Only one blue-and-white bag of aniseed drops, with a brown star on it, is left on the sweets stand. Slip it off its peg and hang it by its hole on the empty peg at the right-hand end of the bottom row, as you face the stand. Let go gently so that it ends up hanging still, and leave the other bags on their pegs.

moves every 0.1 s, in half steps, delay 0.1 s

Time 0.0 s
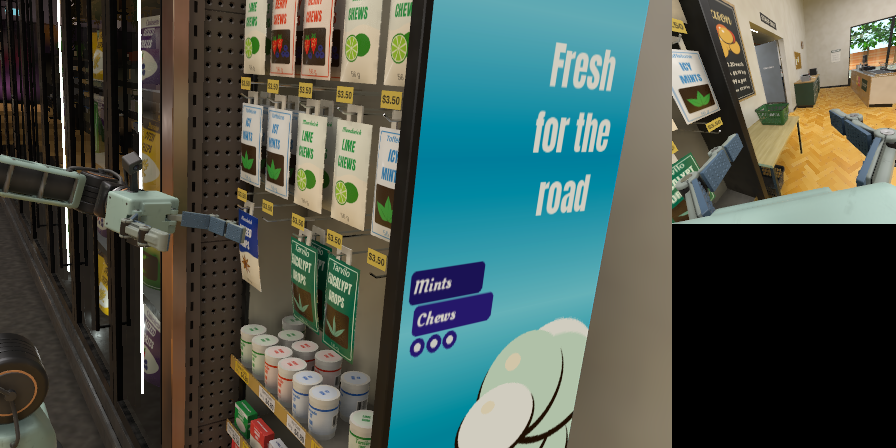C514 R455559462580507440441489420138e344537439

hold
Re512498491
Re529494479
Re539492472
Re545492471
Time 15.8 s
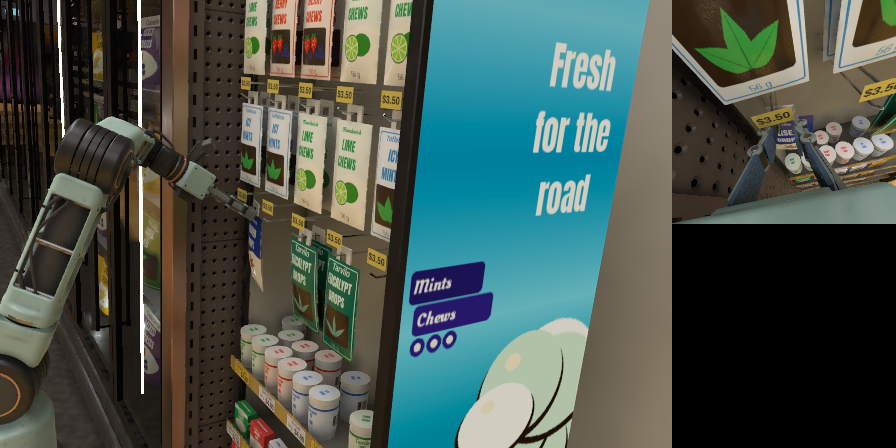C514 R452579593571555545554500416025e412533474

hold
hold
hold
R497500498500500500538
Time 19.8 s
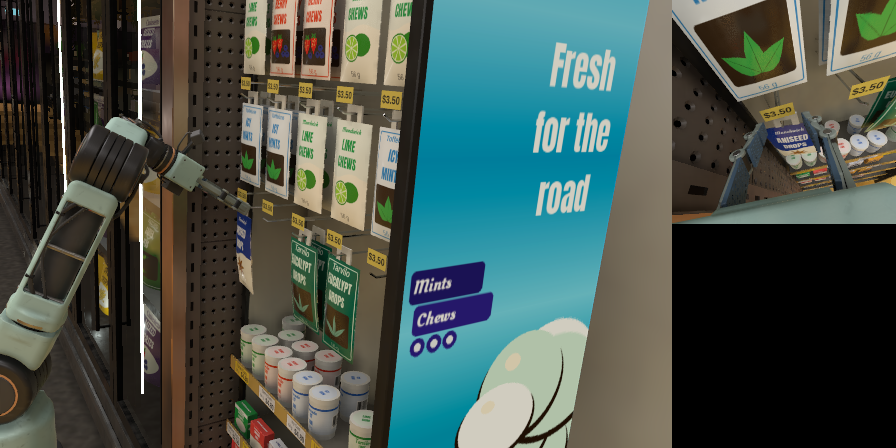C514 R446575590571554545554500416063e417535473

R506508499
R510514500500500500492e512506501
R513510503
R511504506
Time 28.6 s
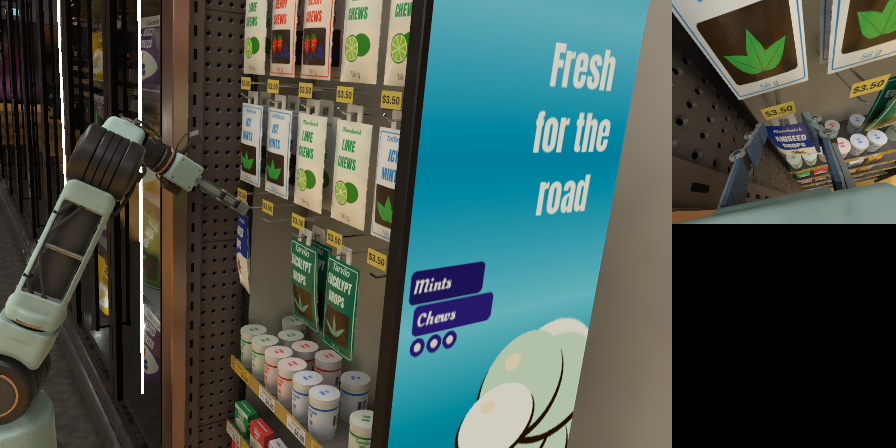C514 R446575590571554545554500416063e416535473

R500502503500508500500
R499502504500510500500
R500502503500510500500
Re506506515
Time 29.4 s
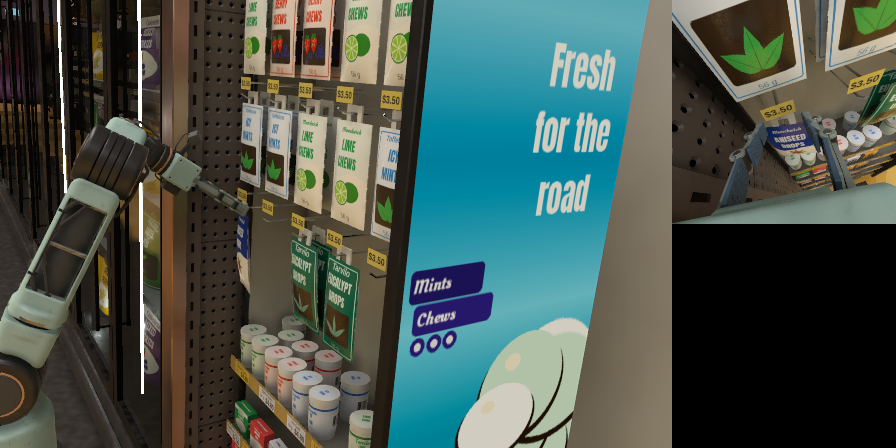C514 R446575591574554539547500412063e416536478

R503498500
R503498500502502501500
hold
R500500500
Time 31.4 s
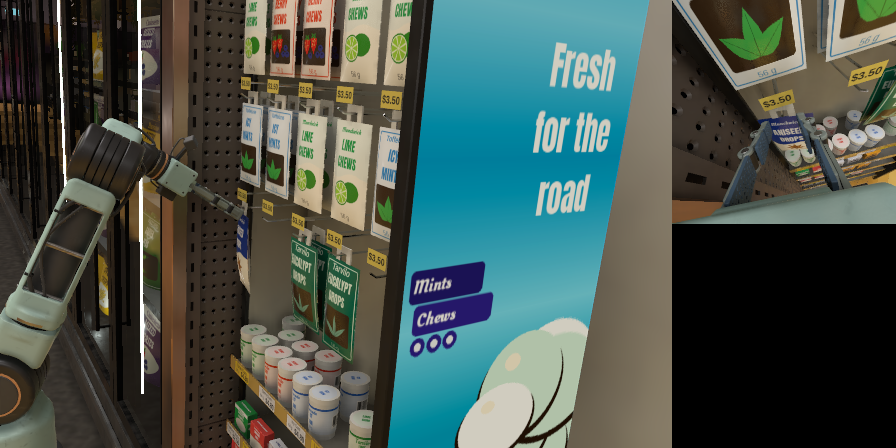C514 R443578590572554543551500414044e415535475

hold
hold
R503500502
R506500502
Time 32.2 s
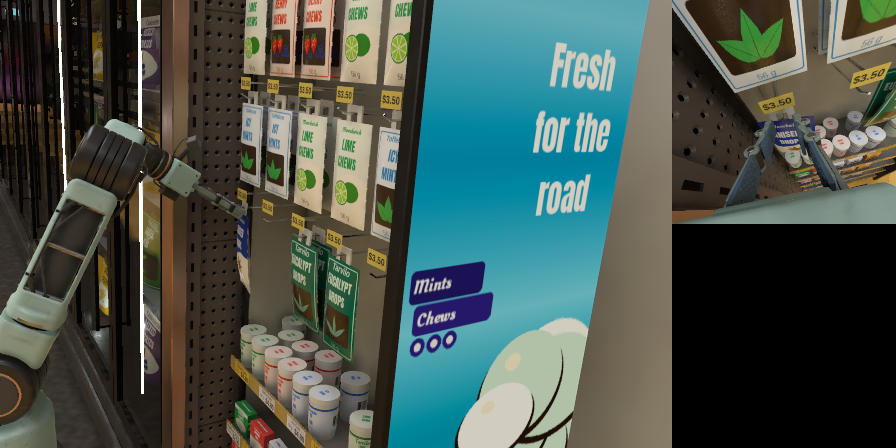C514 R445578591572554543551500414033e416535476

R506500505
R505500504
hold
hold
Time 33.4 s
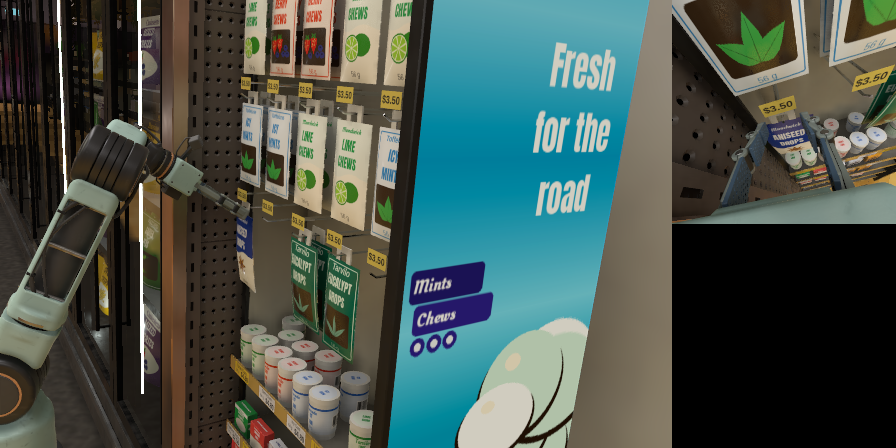C514 R446578591572554543551500414058e416535476

R505496504
R509496507
R512500507
R512502507500500500497
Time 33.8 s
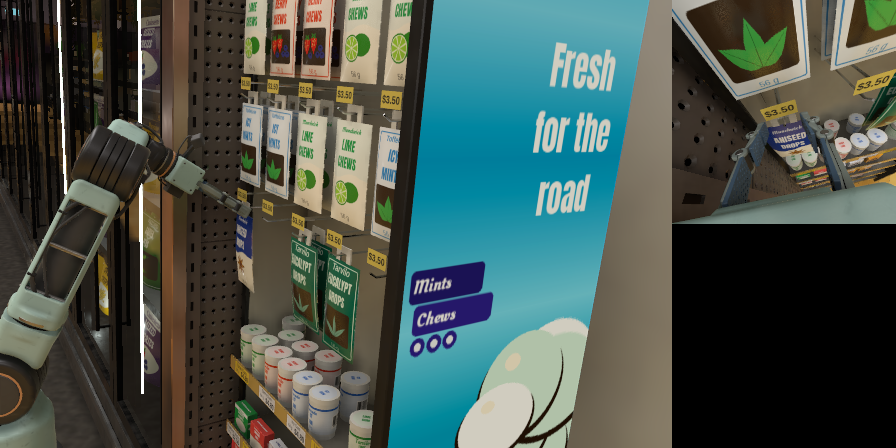C514 R447577592572554543551500414058e417536477

hold
hold
hold
R500500500500500500493
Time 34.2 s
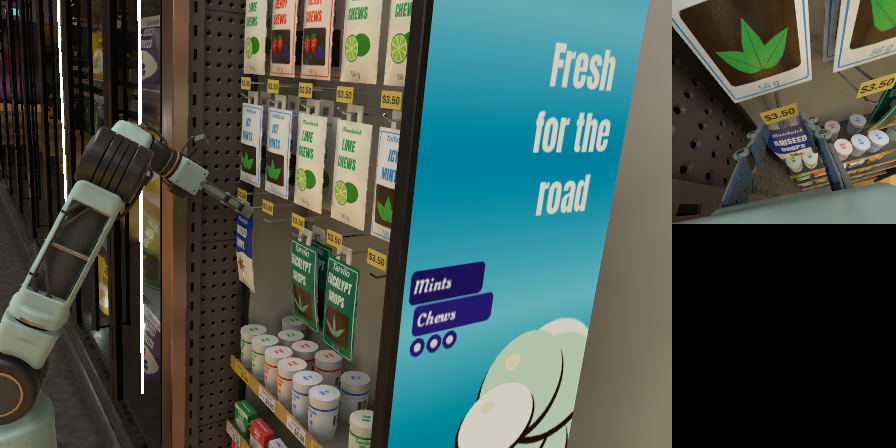C514 R448577593572554543551500414055e418536477

hold
hold
hold
R500500500500500500493
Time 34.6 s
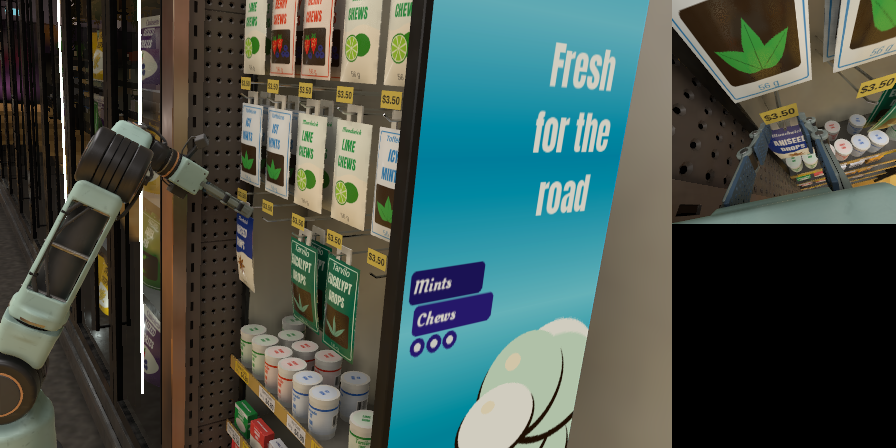C514 R448577593572554542551500414048e418536477

Re507504501
hold
hold
hold
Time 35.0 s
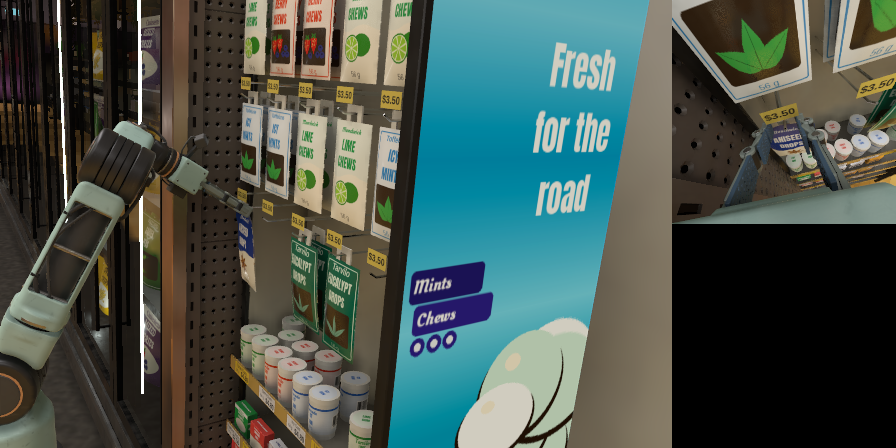C514 R448577593572554543551500414041e418537478

hold
hold
R500500500500500500495
hold
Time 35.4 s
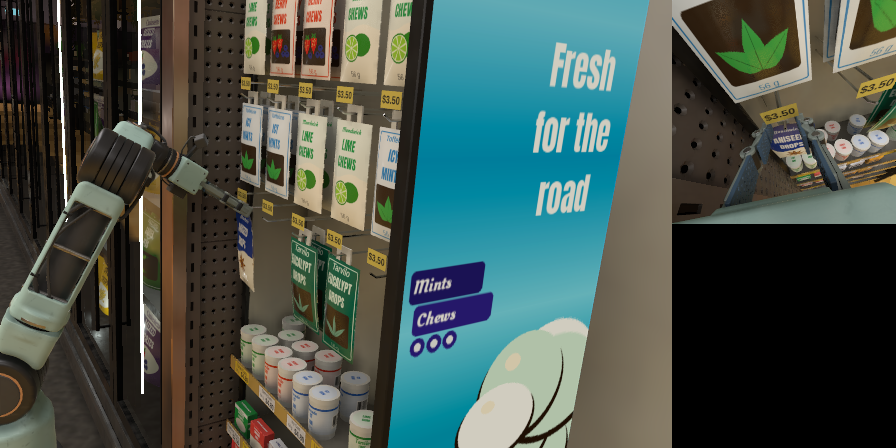C514 R448577593572554543551500414041e418537478

hold
hold
R500502500500500500494
hold
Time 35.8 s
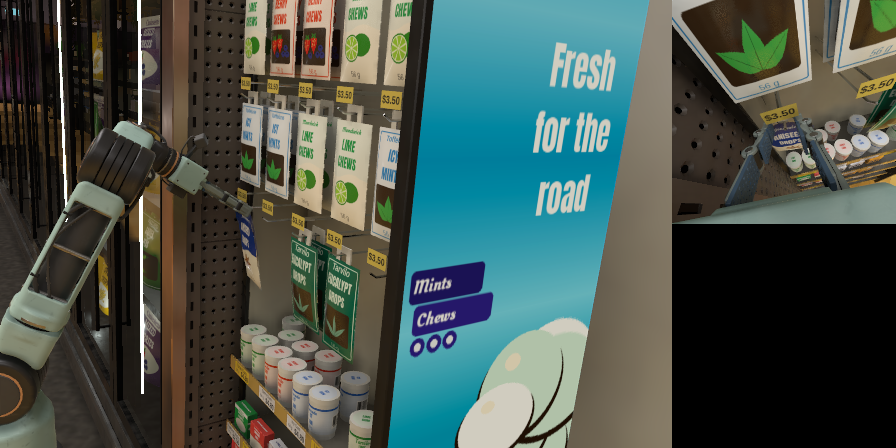C514 R448577593572554543551500414037e418537478

hold
hold
hold
hold
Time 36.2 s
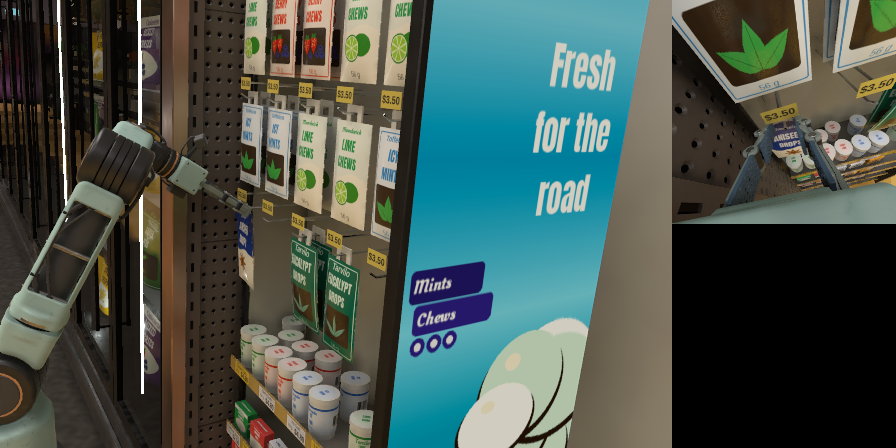C514 R448577593573554543551500414035e418537477

R500500497
R496498492
R490494490
R485490491
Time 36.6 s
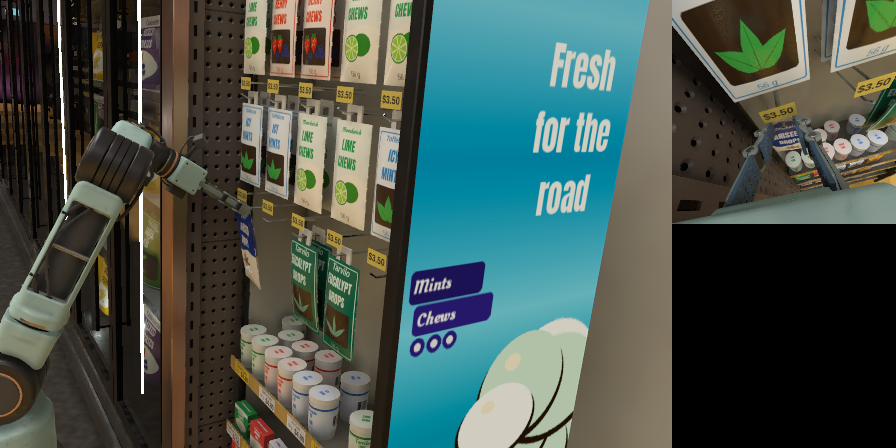C514 R448577592572554543551500414035e418536477

R483490489
R485490491
R485492491
R483496489
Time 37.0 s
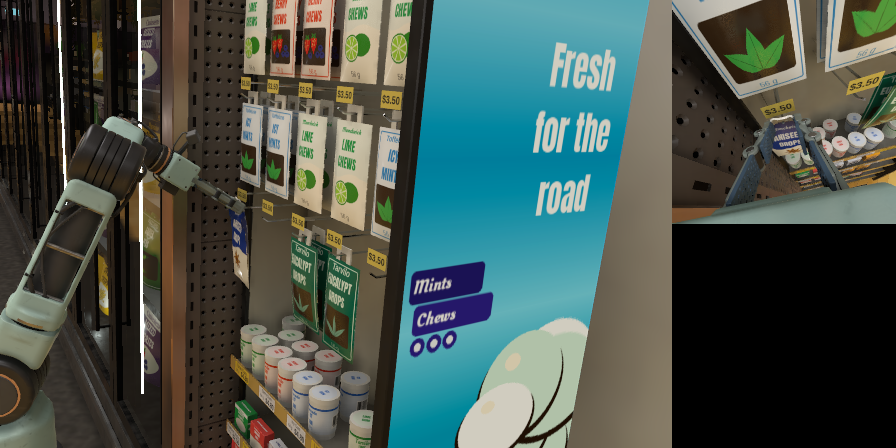C514 R444574590572554543551500414035e415535474

R473498482
R470498470
R490500447e507496455
R518502425497500500500e537508435
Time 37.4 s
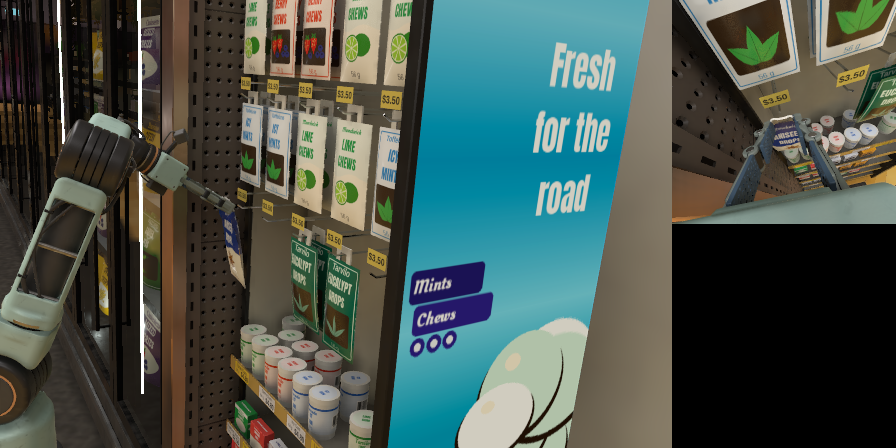C514 R439574584573554543551500414035e413533471

R546502412e560522420
R558500406e569534411
R562498404e567542410
R562498407e557548410
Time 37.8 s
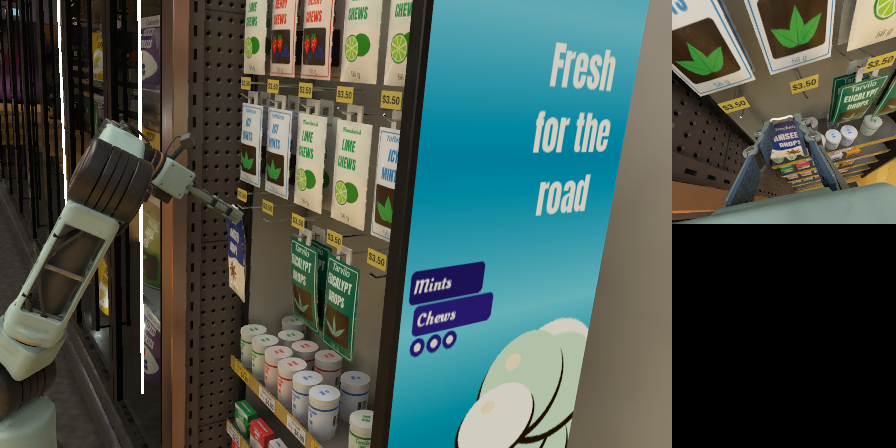C514 R448574565572554544552500415035e424538454

R563500405e549554407
R563500405e541558408
R562500404e534560407
R562500404498500499500e524564410
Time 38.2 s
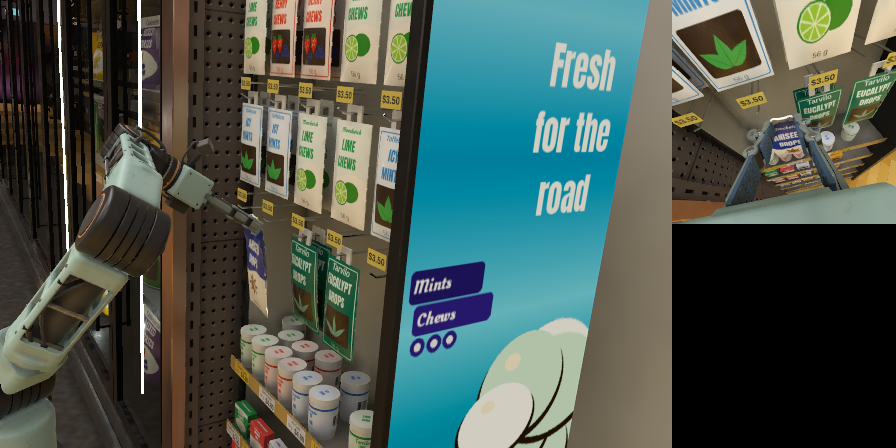C514 R463574542572554544552500415035e437553429

R562500404e516568411
R563500405e508570415
R563500405e501570420
R561500405e496570426
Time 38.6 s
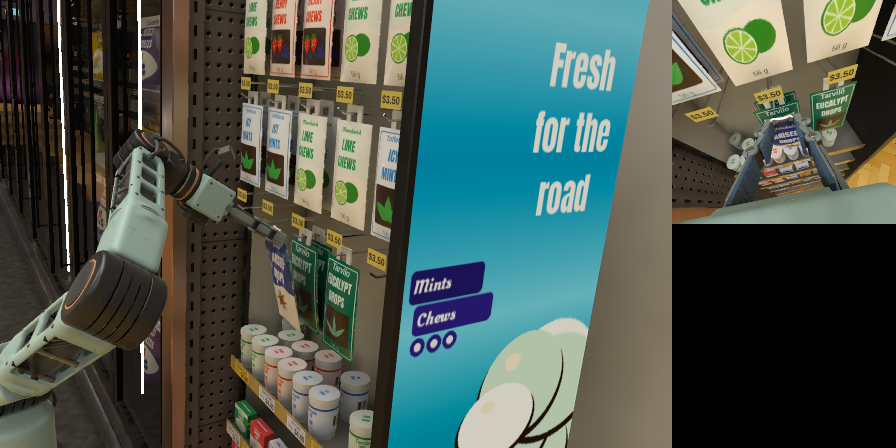C514 R476574521572554544553499415035e439569410

R561498405e491568433
R561498405
R559500407499500502500e453540433
R559500407e425518430
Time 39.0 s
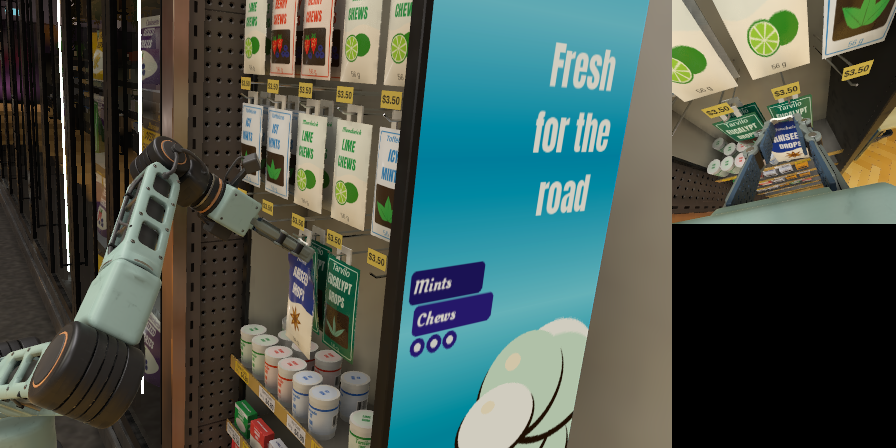C514 R489574500571555544553500415035e434582395

R558498406e413504435
R557498407e418500449
R552498416e440506463
R545498429e456504476
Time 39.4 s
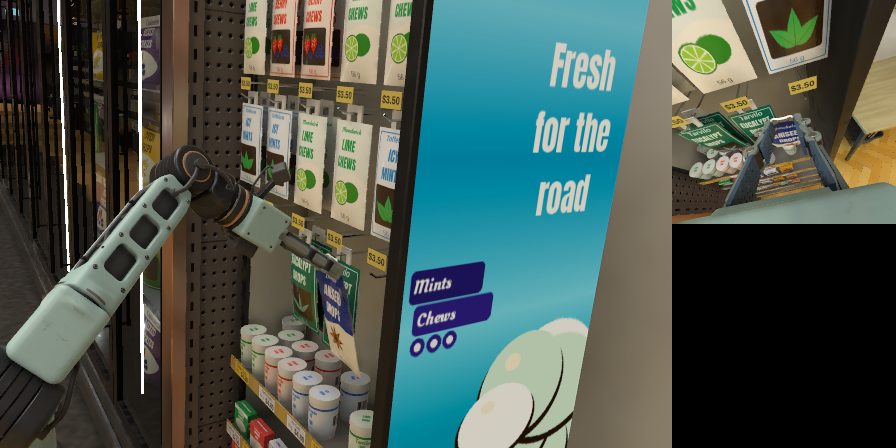C514 R501573481571555545553500415035e418583384

R532500449498500499500e471502485
R519500469
R510500487
R504500495
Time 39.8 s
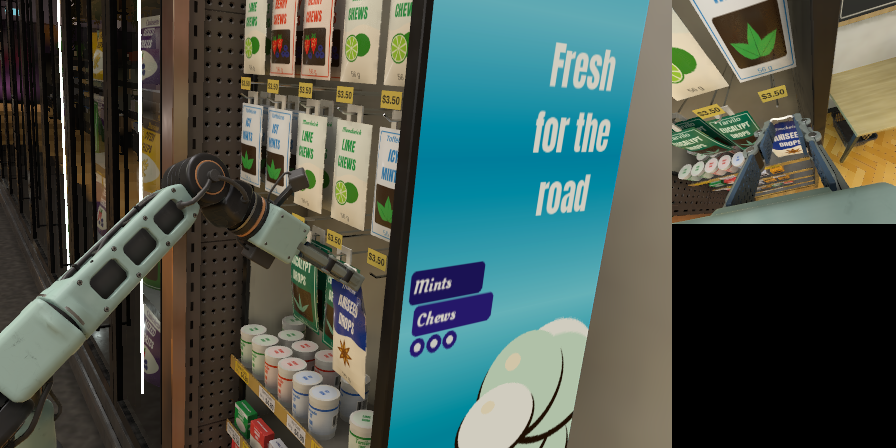C514 R507573473571555545554499416035e414584382

hold
hold
hold
R504500511
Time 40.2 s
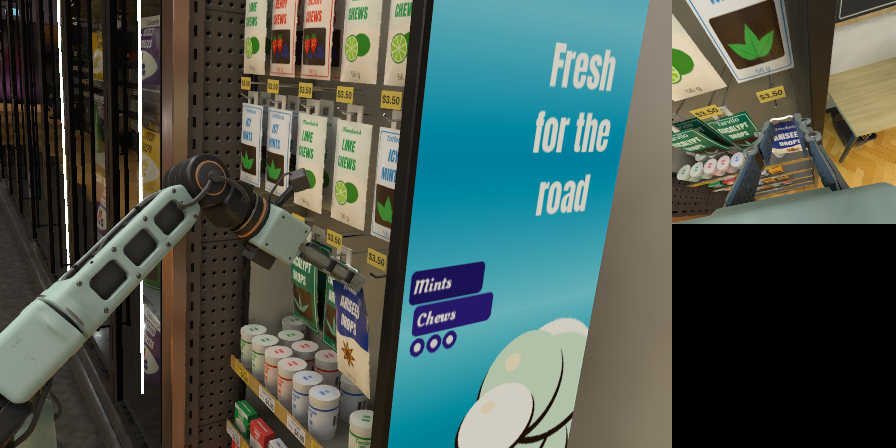C514 R507573473571555544553499415035e414584382

R508500522
R516500525
R520500523
R522500520501500498500
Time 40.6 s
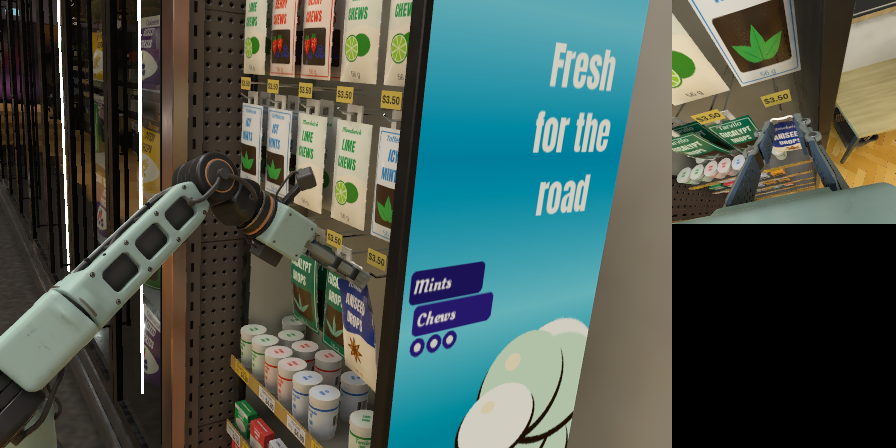C514 R509574477571555544553499415035e416582384

R523500516
R520502510
R514504508e515502507
R511506509
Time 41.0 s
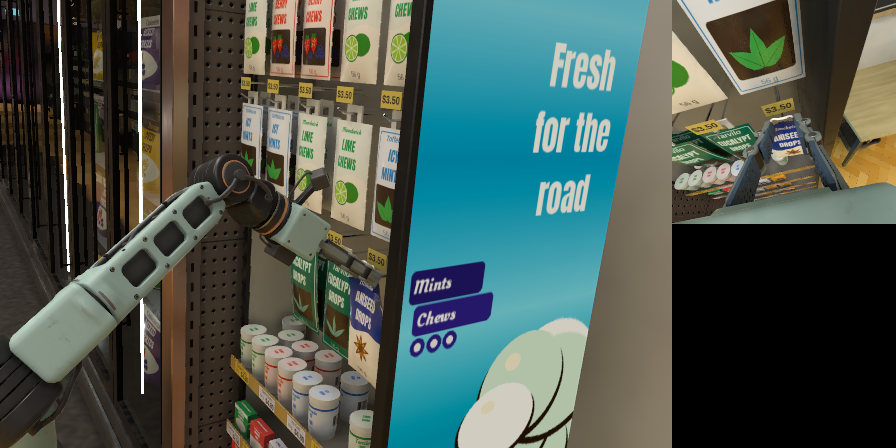C514 R514574480571554545553499415035e420580387

R512510507501500498500
R514510508502500497500
R514510511502500497500
R514508508502500497500
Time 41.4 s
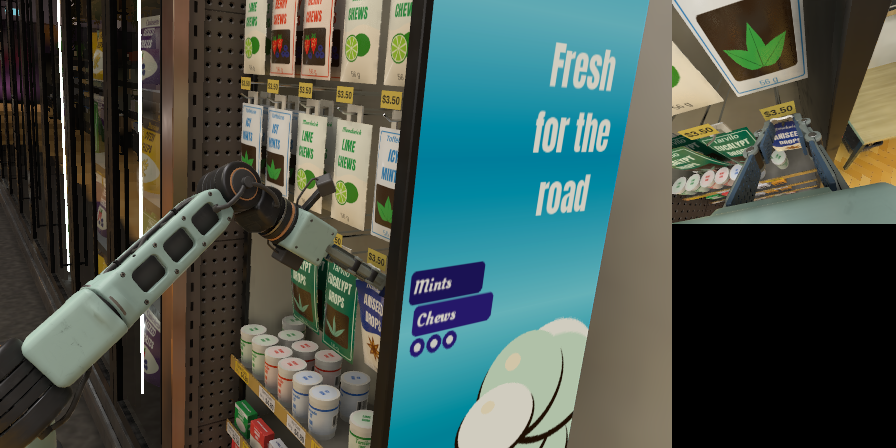C514 R516576482572553545553499415035e422581387

R512504507
R505500504501500498500
hold
hold
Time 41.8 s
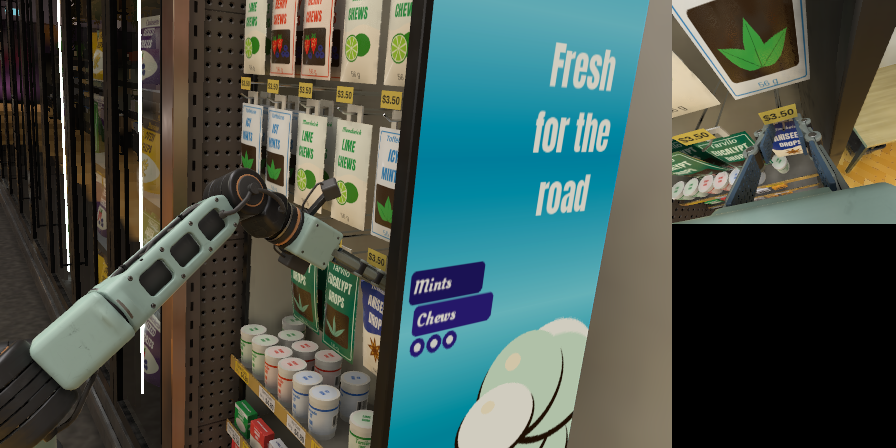C514 R518577483573551546553500415035e423582388

hold
R500500500500500500510
R500500500500500500503
R500500500500500500506
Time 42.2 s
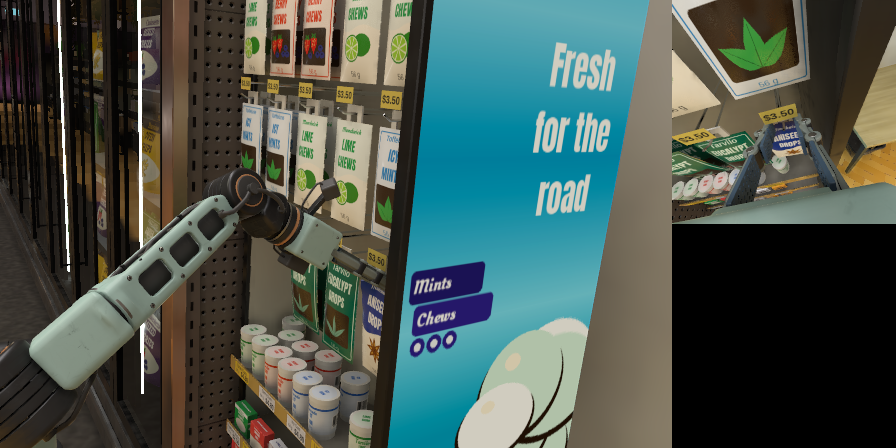C514 R518577483573551546553500415037e423582387

hold
R500500500500500500506
hold
R500500500
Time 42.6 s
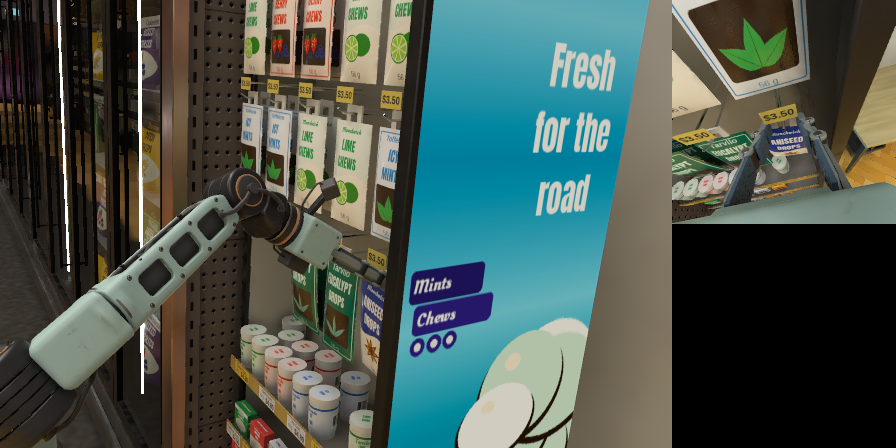C514 R518577483573551546553500415045e423582387

R500500500500500500503
R500500500500500500511
R498500499
R497500498500500500509
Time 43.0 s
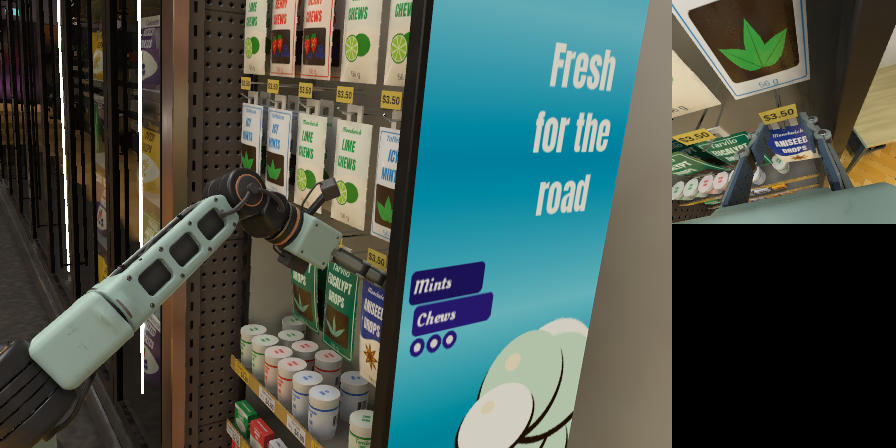C514 R518577483573551546553500415056e423582387

R497500498
R497500498
hold
hold
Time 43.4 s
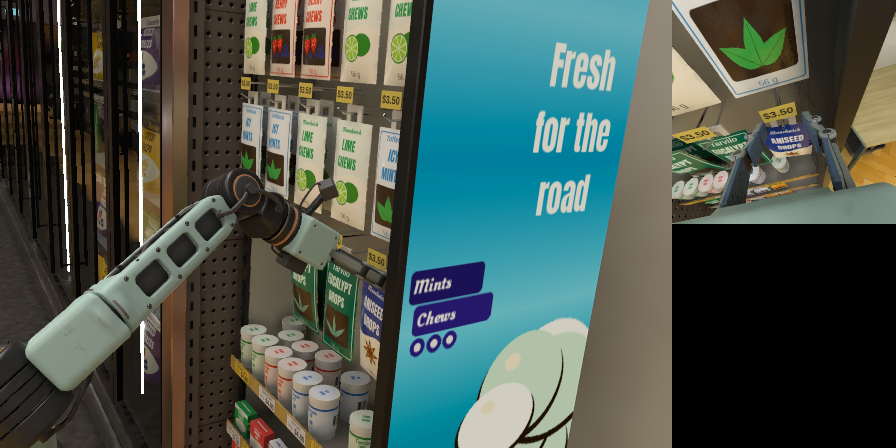C514 R518577483573551546553500415062e422582387

hold
hold
hold
hold
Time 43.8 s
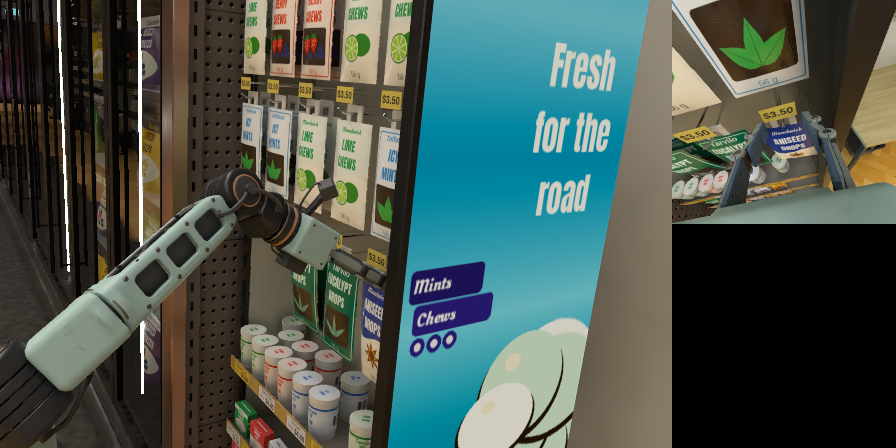C514 R518577483573551546553500415062e422582387

hold
hold
hold
hold
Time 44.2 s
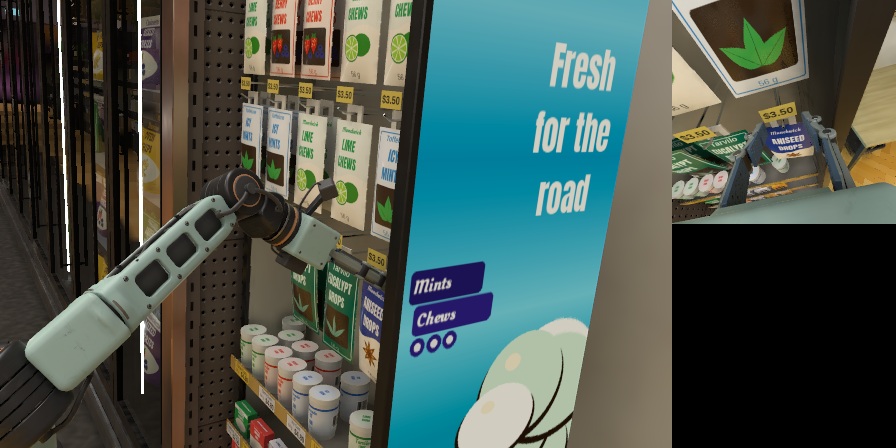C514 R518577483573551546553500415062e422582387

hold
hold
hold
hold
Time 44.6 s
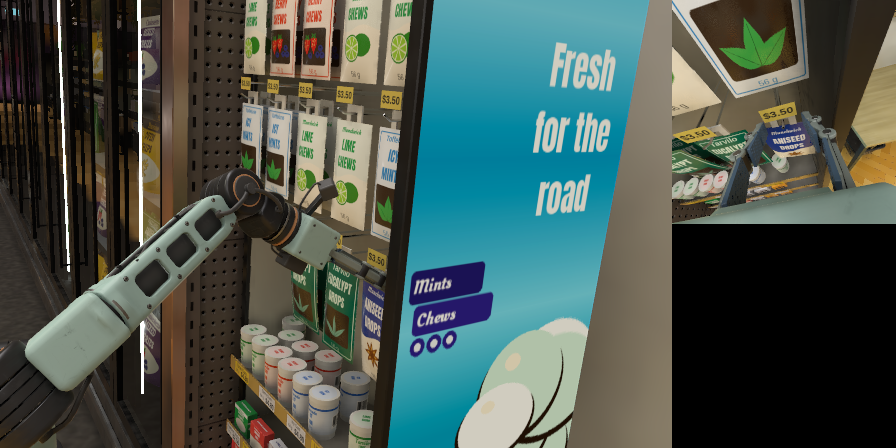C514 R518577483573551546553500415062e422582387

hold
R498500499
R494498495
R485496491e492506494
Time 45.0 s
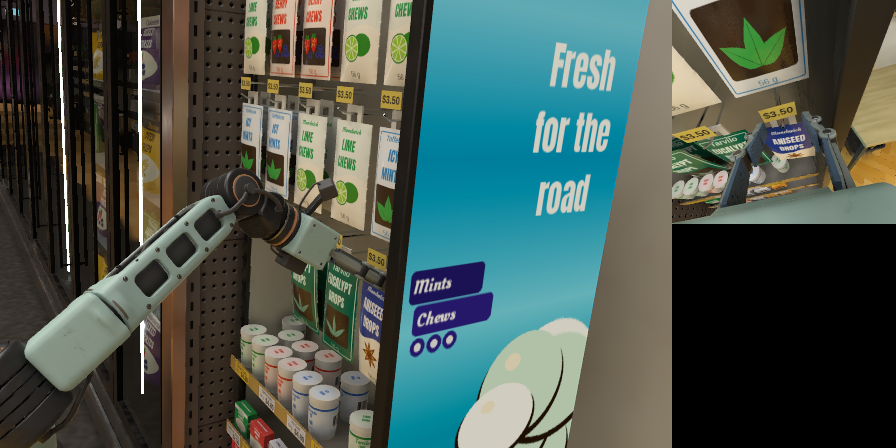C514 R517577482573551546553500415062e422582387

R472496484499500502500e484508488
R461496475e472506484
R449490468499500502500e462508478
R439490461498500503540e457510477
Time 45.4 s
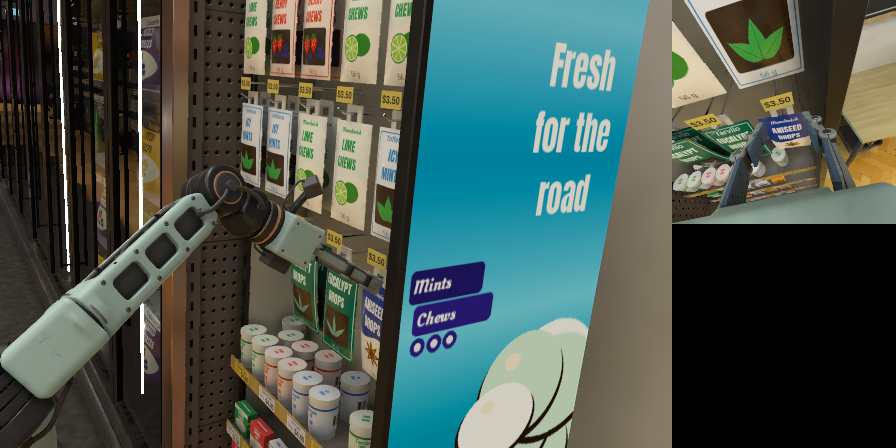C514 R510576478573552545553499415062e418583384

R443492463498500503540e459510478
R449492468499500504540e465508483
R463496479499500504540
R477498487499500502540
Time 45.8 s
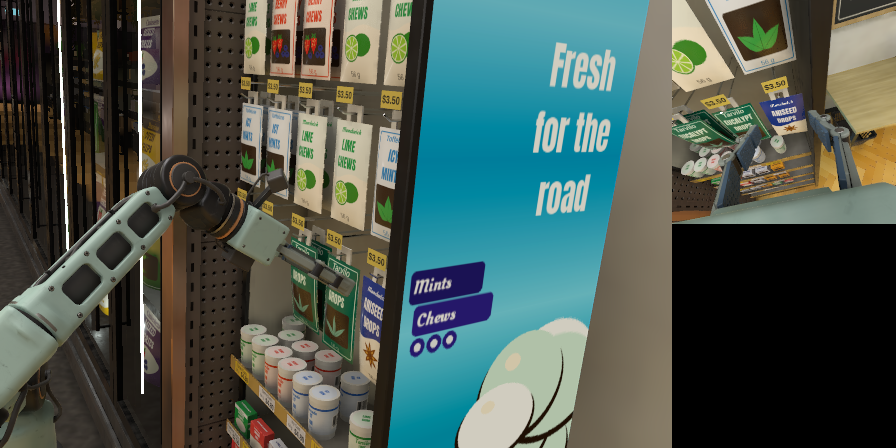C514 R498573471572554545553500415091e409585380

R491498493499500502540
R497500498499498502527
hold
R502500501500500500500
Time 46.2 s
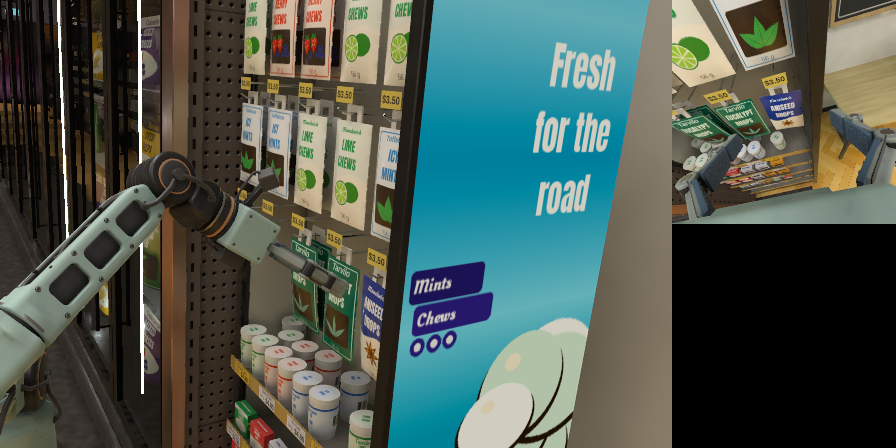C514 R496573469571555545554499416138e407586379

hold
hold
hold
hold
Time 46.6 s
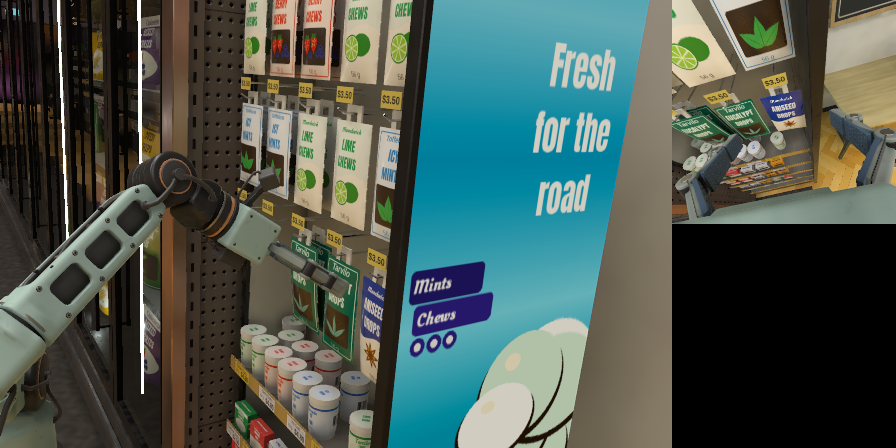C514 R496573469571554544553499415138e407586379

hold
hold
hold
hold
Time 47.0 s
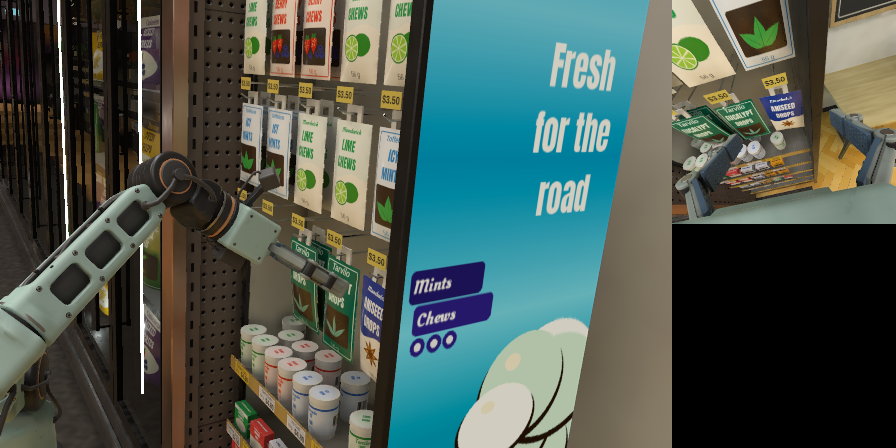C514 R496573469571554544553499415138e407586379

hold
hold
hold
hold
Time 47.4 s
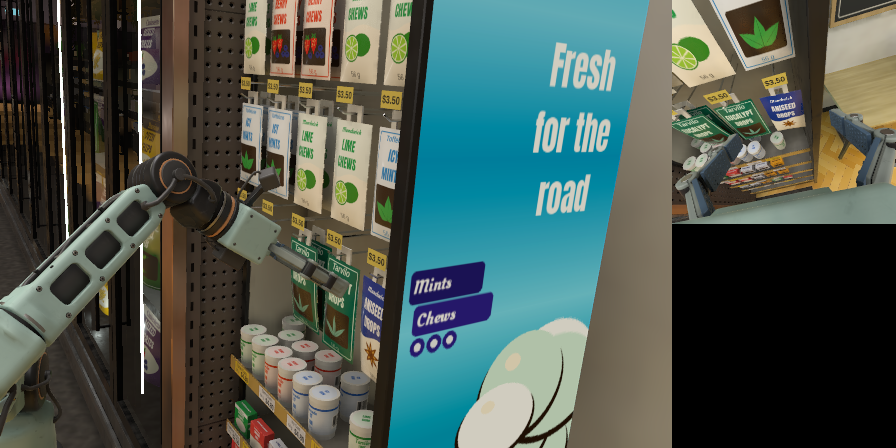C514 R496573469571554544553499415138e407586379

hold
hold
hold
hold
